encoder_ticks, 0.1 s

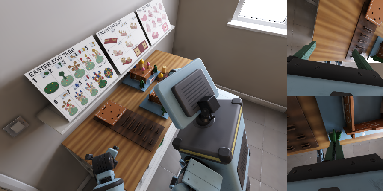R joints 123 50 -81 127 -80 98 -103, 398 -200 972, -1 0 -100, 1 -100 0, 5. L joints 123 78 -73 116 105 -85 46, 463 343 1039, 26 -31 -91, 5 -94 33, 110. Torso joints 379. Base. Camera 154 500 1858, 36 -57 -74, -86 -51 -1
3453,2620,1122,3488,1138,3163,875,5,3451,2931,1217,3364,3237,1081,2570,110,379,0,0,2048

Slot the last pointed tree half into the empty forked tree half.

3434,2625,1098,3495,1108,3139,873,5,3445,2932,1213,3365,3234,1087,2568,110,383,0,0,2048
